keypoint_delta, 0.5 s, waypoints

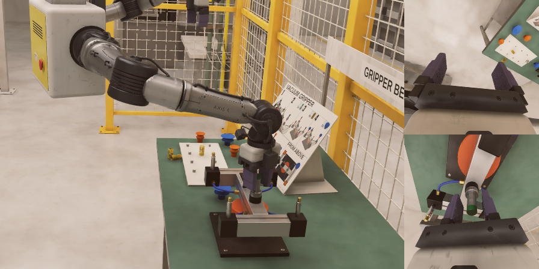R 174 563 1223, 0 100 0, 80 0 60, 40. L -2 312 2215, 0 100 0, 45 0 -89, 94. Camera 740, 2 34 94, 100 -6 0

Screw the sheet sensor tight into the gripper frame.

R500512500533500478467500522 L500500500
